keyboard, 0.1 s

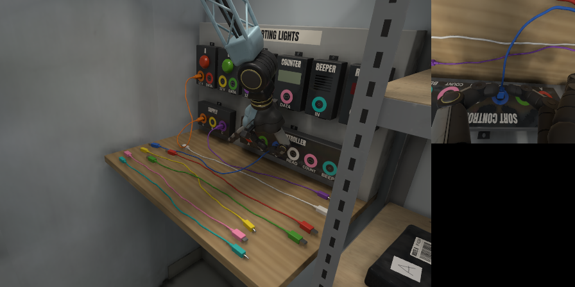R 174 366 796, 24 92 31, -72 -4 69, 12, tips 0 -20 157, 30 125 156, 0 16 160, -30 126 155. Camera 447, 1 40 92, 100 -3 0

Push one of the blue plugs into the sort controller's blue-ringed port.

> a19 r6 s10 q2 z10 middle 0 1 0 ring 0 -1 1
